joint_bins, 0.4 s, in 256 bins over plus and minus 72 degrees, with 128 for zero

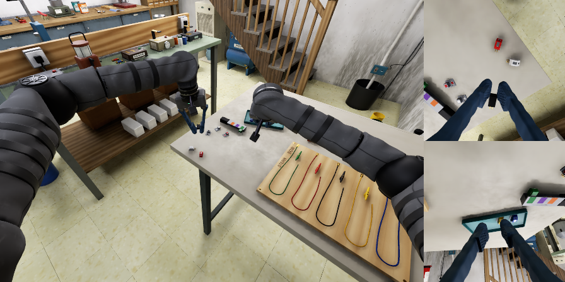R joints 71 22 -72 87 66 -103 102, 720 -105 84, 63 -12 -77, 18 98 0, 21. L joints 92 29 -96 74 124 -95 83, 646 148 79, 6 -11 -99, -15 98 -12, 10. Camera 101 12 551, 71 11 -69, 15 -99 0

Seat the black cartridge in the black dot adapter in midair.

129 117 127 121 127 125 132 44 123 146 139 135 128 155 143 0
